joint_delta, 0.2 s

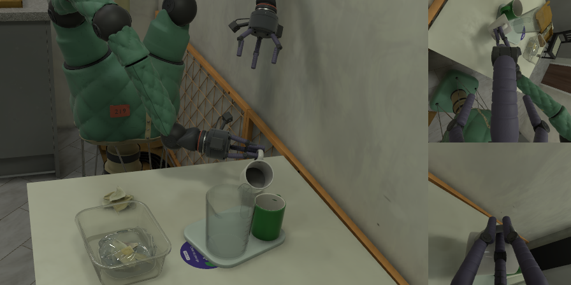R joints -17 57 49 57 133 59 -87, 598 264 142, 49 87 -3, 1 3 100, 13. L joints 28 -8 4 131 33 30 8, 419 301 334, 51 -33 -79, 75 -28 60, 102. Torso joints 230. Camera 1793 -345 867, -82 32 -47, 33 94 8

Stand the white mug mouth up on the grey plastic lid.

R522550525411502524192487
